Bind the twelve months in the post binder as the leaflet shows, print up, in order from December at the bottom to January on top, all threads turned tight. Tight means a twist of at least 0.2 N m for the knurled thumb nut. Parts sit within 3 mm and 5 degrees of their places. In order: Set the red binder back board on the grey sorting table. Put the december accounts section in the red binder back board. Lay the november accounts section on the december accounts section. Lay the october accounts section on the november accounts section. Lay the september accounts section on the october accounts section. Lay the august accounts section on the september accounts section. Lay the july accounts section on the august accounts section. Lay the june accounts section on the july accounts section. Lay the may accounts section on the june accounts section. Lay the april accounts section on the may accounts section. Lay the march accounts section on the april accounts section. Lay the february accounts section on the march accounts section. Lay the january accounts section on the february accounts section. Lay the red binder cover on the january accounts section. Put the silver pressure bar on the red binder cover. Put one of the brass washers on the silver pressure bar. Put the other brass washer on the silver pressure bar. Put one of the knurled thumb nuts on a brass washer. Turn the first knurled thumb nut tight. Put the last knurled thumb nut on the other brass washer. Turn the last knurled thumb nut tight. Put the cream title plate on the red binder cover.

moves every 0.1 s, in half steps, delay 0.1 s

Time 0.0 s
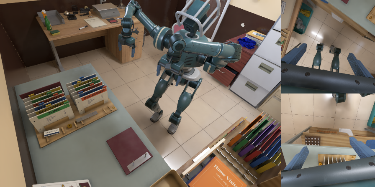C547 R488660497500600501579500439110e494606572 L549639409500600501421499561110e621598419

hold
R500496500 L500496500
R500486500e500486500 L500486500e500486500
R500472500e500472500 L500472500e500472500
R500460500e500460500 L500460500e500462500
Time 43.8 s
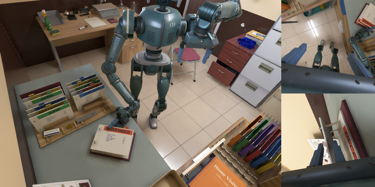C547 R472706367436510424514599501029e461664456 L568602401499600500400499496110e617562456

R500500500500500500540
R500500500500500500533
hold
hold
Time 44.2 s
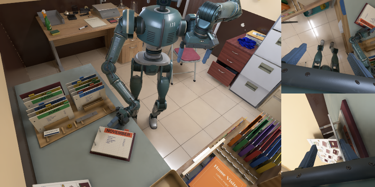C547 R472706367436510424514599501065e461664456 L568602401499600500400499496110e617562456

R500500500
hold
hold
R513498509
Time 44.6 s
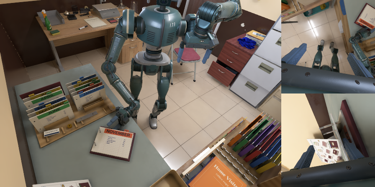C547 R472706367436510424514599501076e461664456 L568602401499600500400499496110e617562456

R536496523
R556496536
R564496542
R547480532507496502500e498498499
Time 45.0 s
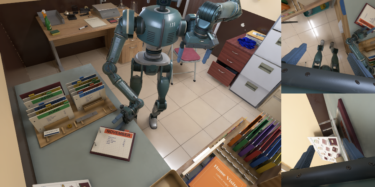C547 R480705373436510424514599501076e463665456 L568602401499600500400499496110e617562456

R512454511523492506500e456472492
R471432500536486510460e417450492
R445424503545482512460
R429426514550480515460
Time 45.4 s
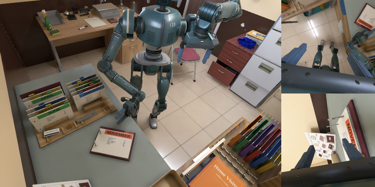C547 R481695376442521422508597521069e455661456 L568602401499600500400499496110e617562456

R418432527552478514460
R412446542552476514465
R409452553552476514500
R407462562550476515500
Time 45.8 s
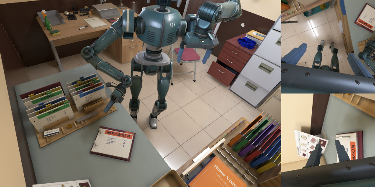C547 R463682383451545425491582556033e431644463 L568602401499600500400499496110e617562456

R408468570550476515500
R409476576549476513500
R411480581551476512500
R414486587552474514500
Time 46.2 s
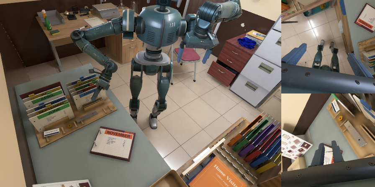C547 R444675399458566438471555578020e414627480 L568602401499600500400499496110e617562456

R421490587550474515500
R428496583549474513500
R439502571547476512500
R455506554541478511500
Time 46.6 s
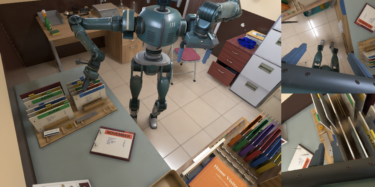C547 R428673417461581457451521584020e408614499 L568602401499600500400499496110e617562456

R475508536532482512500
R487508520523488508500
R496506507511494503500
R498502501
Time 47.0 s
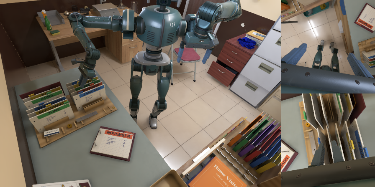C547 R423675423460586470440500580020e407611503 L568602401499600500400499496110e617562456

hold
hold
R501522504
R502546506
R501554504
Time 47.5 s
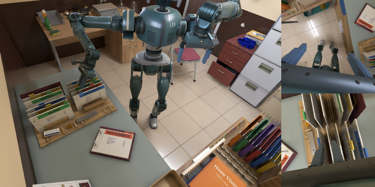C547 R423676424460587470440500580020e407611503 L568602401499600500400499496110e617562456

R500548500
R500538500
R500530500500500500480
R501518502
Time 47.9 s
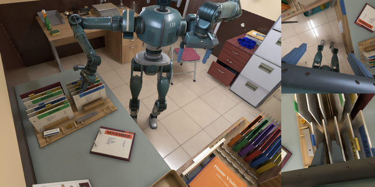C547 R423687424460587470440500580020e408613500 L568602401499600500400499496110e617562456

hold
hold
R500496500
R500486500
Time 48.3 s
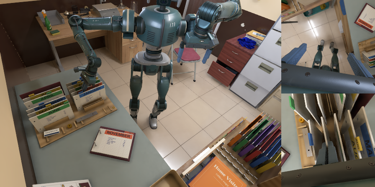C547 R423689424460587470440500580004e408614500 L568602401499600500400499496110e617562456

R499472498
R502460499
R502450499
R500438500
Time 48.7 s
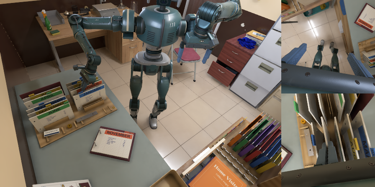C547 R423684424460587470440500580003e407613501 L568602401499600500400499496110e617562456

R500424500
R500404500
R500384500499502498500
R500374500
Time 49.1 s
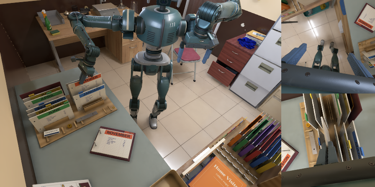C547 R423668424460586470440500580003e407609505 L568602401499600500400499496110e617562456

R503378495498502499500
R518418474481510493500
R535464448463522488500
R553512423452528485500
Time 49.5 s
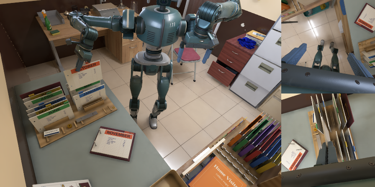C547 R424644422461586467443506582003e407609504 L568602401499600500400499496110e617562456

R567540406448528484500
R573556405450526485500e513538421
R576562408452524485500e523542414
R577564412450524485500
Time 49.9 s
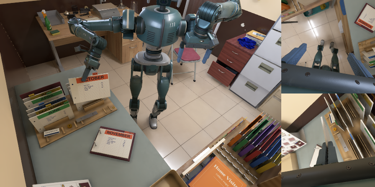C547 R437650404461574446463542583003e409615491 L568602401499600500400499496110e617562456

R574570417450526485500
R575574419448526486500
R572576425446526486500
R572578432444526487500
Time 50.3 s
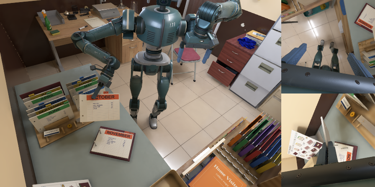C547 R452664386456556429484572567003e418629472 L568602401499600500400499496110e617561456

R567580437444526487500
R558582448446524486500e593582453
R549580459451522487500
R535572471457518489500
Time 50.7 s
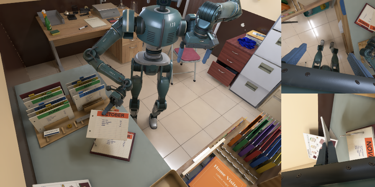C547 R466680372446531422504594534003e437648459 L568602401499600500400499496110e617562456

R523564485464514491500
R512554492471510494500
R508544498478508496500
R502526499
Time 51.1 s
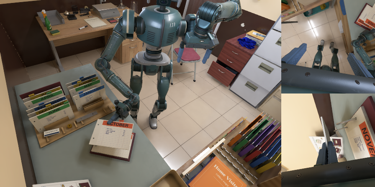C547 R472694368438513423513599507003e453660456 L568602401499600500400499496110e617562456

hold
hold
hold
hold
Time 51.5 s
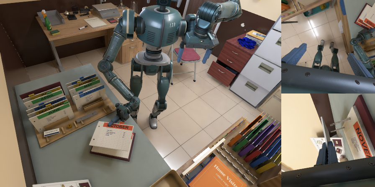C547 R472697368437510423514599502003e456662456 L568602401499600500400499496110e617562456

R500502500
R500506500498502501500
R501508498
R501508498
R499508498
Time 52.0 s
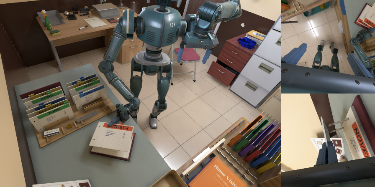C547 R472699367436510424514599501003e457662456 L568602401499600500400499496110e617562456

R500510500
R500510500
R502510501499500498500
R502510501
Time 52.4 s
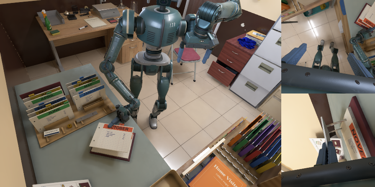C547 R472701367436510424514599501003e458663456 L568602401499600500400499496110e617562456

R500510500
R500510500
R500510500
R500510500
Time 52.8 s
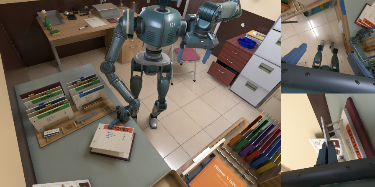C547 R472703367436510424515599501003e460664456 L568602401499600500400499496110e617562456

R500512500
R500512500
R501510502
hold
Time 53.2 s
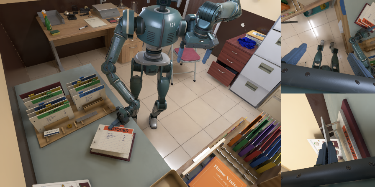C547 R472705367436510424515599501003e461665456 L568602401499600500400499496110e617562456

hold
R500500500
hold
R500500500500500500540
R500500500500500500540
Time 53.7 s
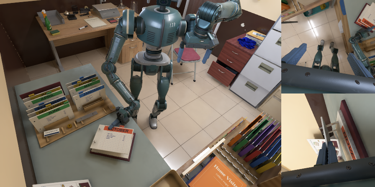C547 R472706367436510424515599501005e461665457 L568602401499600500400499496110e617562456

R500498500500500500540
R500498500500500500540
R500500500500500500540
hold
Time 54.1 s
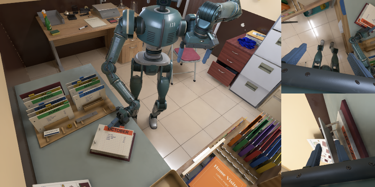C547 R472706367436510424515599501041e461665457 L568602401499600500400499496110e617562456

hold
hold
hold
hold
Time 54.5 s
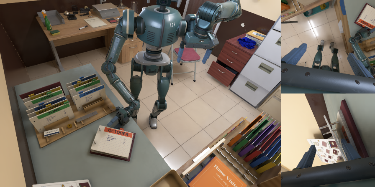C547 R472706367436510424515599501067e461665457 L568602401499600500400499496110e617562456

R503498503
R523498514
R544496529
R561494539e521508500
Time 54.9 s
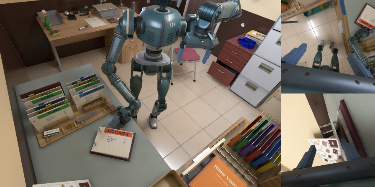C547 R475706369436510424515599501067e461665457 L568602401499600500400499496110e617562456

R561490539502500501500
R532480518518500505500
R490468493536498510460
R449456469549494513460
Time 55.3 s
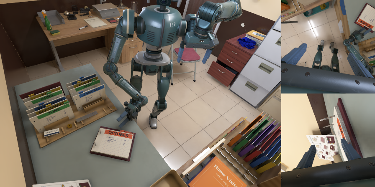C547 R484702375436516425512599510067e464666457 L568602401499600500400499496110e617561456

R427450456558490513460
R408448453562486512461
R396452457561482510500e419424494
R386456466558480506500e420422504
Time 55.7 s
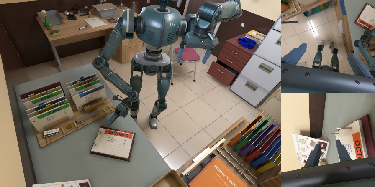C547 R468692366440541431500586551036e450655454 L568602401499600500400499496110e617561456

R381458476554478506500e429428512
R377462485550476507500
R376464494547476505500
R374468503543476504500
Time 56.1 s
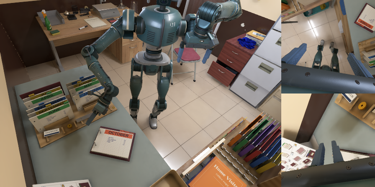C547 R442683361448562442485561578020e434639456 L568602401499600500400499496110e617561456

R372470511541474505500
R371474522539474506500
R374476532537474506500
R376480539533474507500
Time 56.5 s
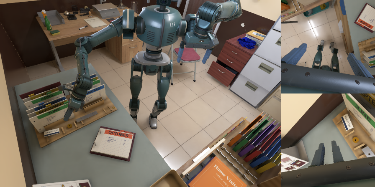C547 R415677364455576453468535588020e425629462 L568602401499600500400499496110e617561456

R378484547531474508500
R384490554531476506500
R393492555529476506500
R416500549527476507500
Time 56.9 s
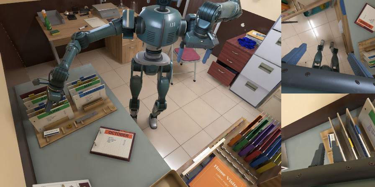C547 R389674375459584464451513586020e419624468 L568602401499600500400499496110e617561456

R441508540523478508500
R471508521514486504500
R490504507
hold
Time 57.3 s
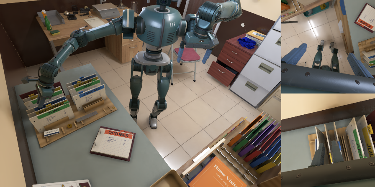C547 R379675381460586469440500580020e418623471 L568602401499600500400499496110e617561456

R500500500
hold
hold
hold
R501502502
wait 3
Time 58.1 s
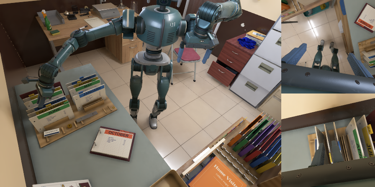C547 R379675381460586470440500580020e417623471 L568602401499600500400499496110e617561456

R499522496
R498542494
R500552494
R501546498
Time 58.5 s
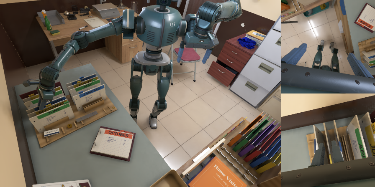C547 R378681381460586470440500580020e418624470 L568602401499600500400499496110e617561456

R500538500
R500530500499500498480
R502518499
hold
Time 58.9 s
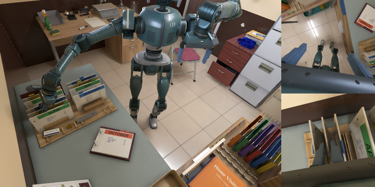C547 R379688380461587469440501580011e420628468 L568602401499600500400499496110e617561456

hold
R498496501
R498486501e496488501
R500474500
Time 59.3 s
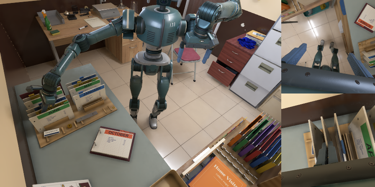C547 R378688380461587469440501580004e420628468 L568602401499600500400499496110e617561456

R500460500
R502450499
R500438500
R500426500
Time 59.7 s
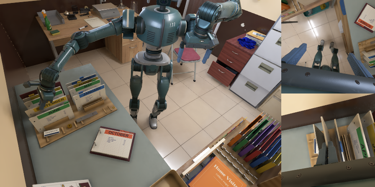C547 R379680381461587469440501580004e419624469 L568602401499600500400499496110e617561456

R500406500
R501390498
R500378500
R508382498498504499500
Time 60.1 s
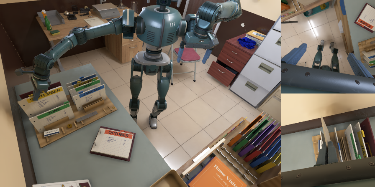C547 R378659380461587469440501580004e417618470 L568602401499600500400499496110e617561456

R538410493487512498500
R573448486477520494500
R599486482473522493500e489500520
R615510480473522493500
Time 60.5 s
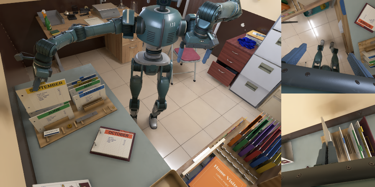C547 R389642379459584464449512585004e417614471 L568602401499600500400499496110e617562456

R621522480473522493500
R623530480471520494500
R619536481469522492500
R617540481467522493500
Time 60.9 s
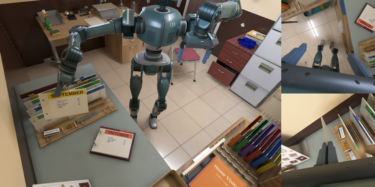C547 R415647375456577453463532587004e417617471 L568602401499600500400499496110e617561456

R615544482464522491500
R612550485462522492500
R608556486460524493500
R604562485456524492500e546550456
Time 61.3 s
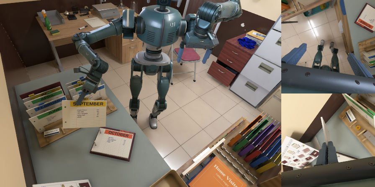C547 R439657371452565442479556580004e421624466 L568602401499600500400499496110e617561456

R598568487452524491500e553558458
R592572488448522492500e562568462
R581576492445522491500
R571580494443520489500
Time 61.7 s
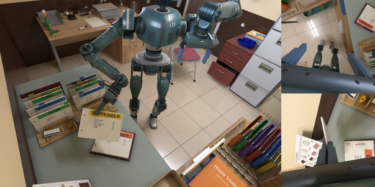C547 R459672369444546431496582557004e432637457 L568602401499600500400499496110e617562456

R555578497445516489500
R543574496447512490500
R529564498456508490500
R518554499464506490500
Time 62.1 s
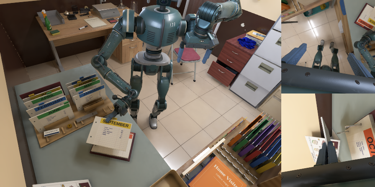C547 R470689368438522425508597521004e447653454 L568602401499600500400499496110e617561456

R508542500471504492500
R504532501477502494500
R502518501
hold
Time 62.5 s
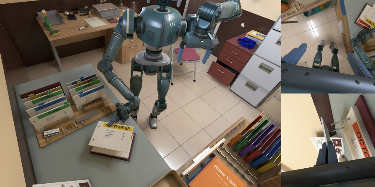C547 R472697368437510423514599502004e456660455 L568602401499600500400499496110e617561456

R500500500499500498500
hold
R500500500498500501500
hold
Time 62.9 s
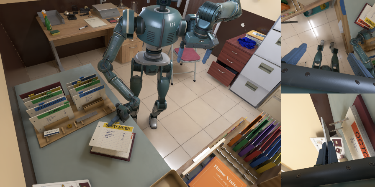C547 R472698368437511423515599502004e456661456 L568602401499600500400499496110e617561456

hold
hold
R501502502
R501506502498498501500
R501508502498496501500
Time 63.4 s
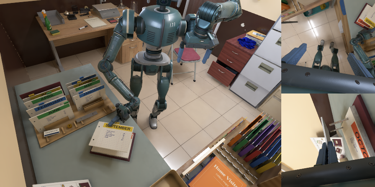C547 R472698368437510423514599501004e456661456 L568602401499600500400499496110e617562456

R501506502
R501508502
R500510500e503498495
R500510500
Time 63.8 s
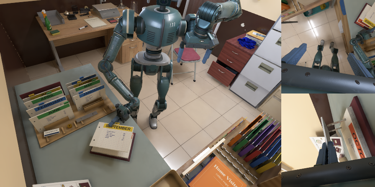C547 R472700368438509422514599501004e456662456 L568602401499600500400499496110e617561456

R500510500499500498500
R502512501
R500510500
R500510500500500500500
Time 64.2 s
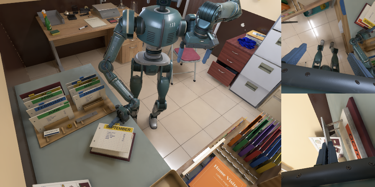C547 R472702368438509422514599500004e457662456 L568602401499600500400499496110e617562456

R500510500
R501510502
R500510500
R500512500
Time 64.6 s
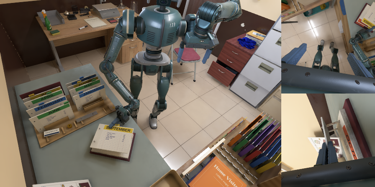C547 R472704368439509422514599500004e458663456 L568602401499600500400499496110e617562456

R502512501
R501506502
hold
hold
